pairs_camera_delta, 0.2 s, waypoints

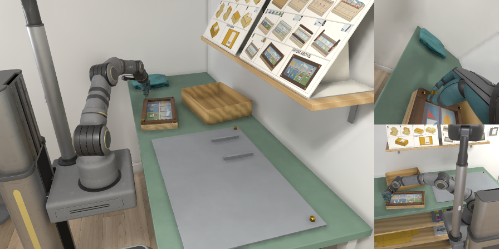R -217 -162 1562, 5 87 50, 28 -49 83, 3, tips 13 29 104, 13 51 106, 6 37 54. Base. Camera 631, -3 -89 -45

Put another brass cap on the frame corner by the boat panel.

position x=-5 y=+3 z=+3 grip=-3 thumb thumb_x=+1 thumb_y=+7 thumb_z=-2 index index_x=+1 index_y=-7 index_z=-2 middle middle_x=+0 middle_y=+0 middle_z=+0 | base forward=+0 left=+0 turn_left=+0.0
